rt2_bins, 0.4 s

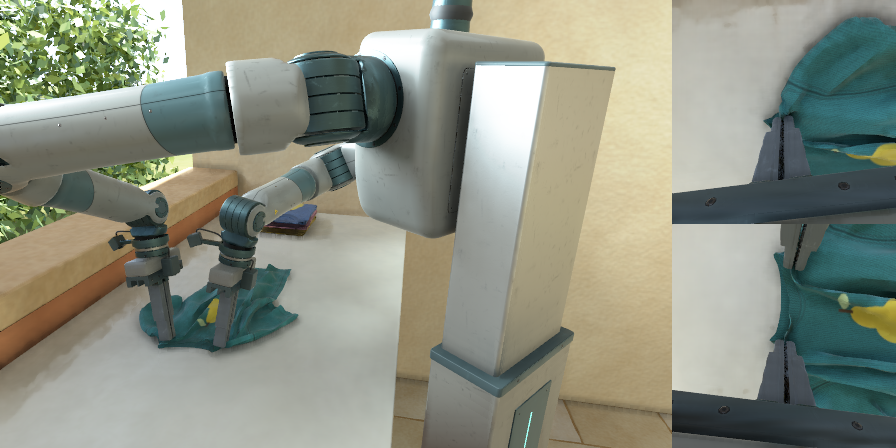R 326 285 820, 3 21 -98, 63 -76 -14, 2. L 414 363 820, -22 0 -98, 63 -76 -14, 2. Base. Camera -417 638 1339, 71 -62 -32, -65 -76 3

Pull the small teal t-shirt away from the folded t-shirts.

0 128 128 128 128 129 128 171 128 128 128 128 128 128 170 128 128 128
